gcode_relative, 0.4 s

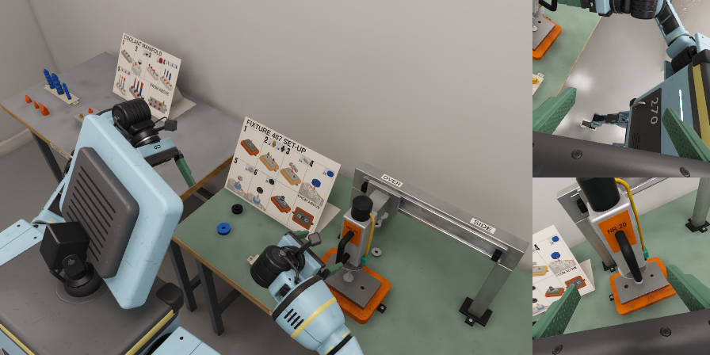R 459 -297 336, 82 -16 -56, -27 -96 -11, 110. L 326 46 484, -25 -73 -63, -93 1 36, 110. Base. Camera -133 -566 1248, 57 41 -71, 56 -83 -3

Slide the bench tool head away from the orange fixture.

T1 G91 G1 X-12.7 Y-2.0 Z-14.1 A-4.6 B4.8 C-0.3 S110.0
